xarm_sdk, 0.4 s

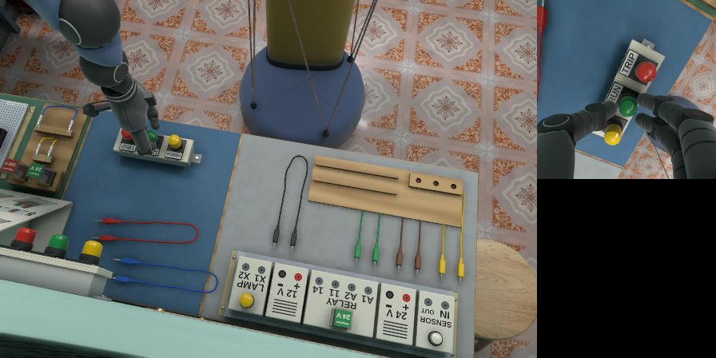R 612 -349 91, 0 0 -100, -96 -28 0, 26, tips 0 -25 177, 15 24 178, -15 24 178. Base. Camera 1008 -26 949, -34 -5 -94, -9 100 -2
arm.set_servo_cartesian([612.0, -348.9, 91.5, -179.9, -0.1, -73.6])
arm.set_gripper_position(147)
arm.move_thumb(0.0, -25.0, 176.5)
arm.move_index(15.2, 23.8, 178.1)
arm.move_middle(-15.2, 23.8, 177.9)
base.move(0.0, 0.0, 0.0)

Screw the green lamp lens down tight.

arm.set_servo_cartesian([610.8, -348.0, 91.7, -180.0, 0.0, -28.7])
arm.set_gripper_position(145)
arm.move_thumb(0.0, -24.2, 176.3)
arm.move_index(15.2, 23.9, 178.0)
arm.move_middle(-15.2, 23.9, 177.9)
